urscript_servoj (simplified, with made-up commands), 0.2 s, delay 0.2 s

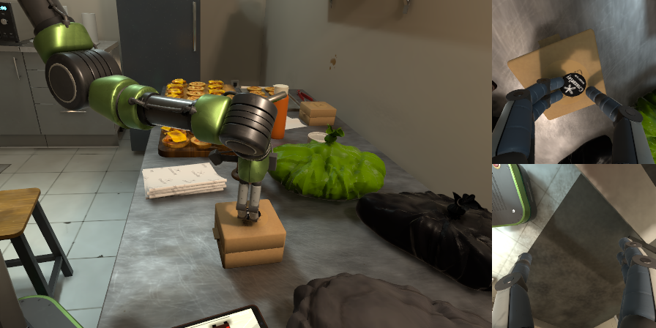R joints 0 39 37 0 -116 0, 599 -221 825, 0 0 -100, 100 0 0, 126, tips 0 -75 146, 12 74 147, -12 74 147. L joints 9 28 66 -48 -104 -82, 589 401 896, -5 13 -99, -41 90 14, 33, tips 0 27 145, 12 -23 146, -12 -24 146. Torso joints 695. Camera 889 -74 1271, -50 74 -45, 81 58 6
right: servoj([0.0001, 0.6792, 0.6459, -0.0002, -2.0226, -0.0001])
right: rq_move(0)
right: set_thumb([0.000, -0.075, 0.146])
right: set_index([0.012, 0.074, 0.147])
right: set_middle([-0.012, 0.074, 0.147])
left: servoj([0.1583, 0.4881, 1.1490, -0.8304, -1.8065, -1.4355])
left: rq_move(188)
left: set_thumb([0.000, 0.027, 0.145])
left: set_index([0.012, -0.023, 0.146])
left: set_middle([-0.012, -0.024, 0.146])
set_torso([0.695])

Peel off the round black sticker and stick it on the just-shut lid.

right: servoj([0.0003, 0.6775, 0.6502, -0.0002, -2.0246, -0.0002])
left: servoj([0.1880, 0.4729, 1.2020, -0.8388, -1.8108, -1.4862])
left: rq_move(180)
left: set_thumb([0.000, 0.027, 0.146])
left: set_index([0.012, -0.027, 0.147])
left: set_middle([-0.012, -0.027, 0.146])
